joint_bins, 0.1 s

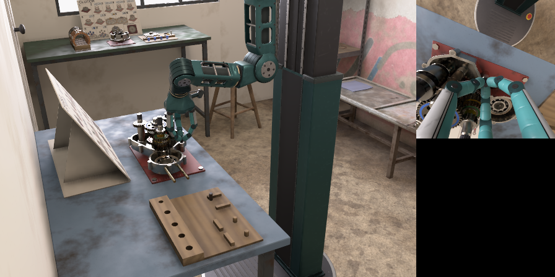R joints -3 -10 113 -41 -107 -89, 306 -59 874, 0 0 -100, 16 99 0, 4, tips 0 -11 152, 10 6 152, -8 5 152. Torso joints 790. Base. Camera 714 1111 1451, -36 -83 -43, -91 41 -3

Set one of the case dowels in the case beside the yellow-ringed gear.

128 128 128 128 128 128 0 128 128 128 128 128 128 128 128 128 128 128 128 128
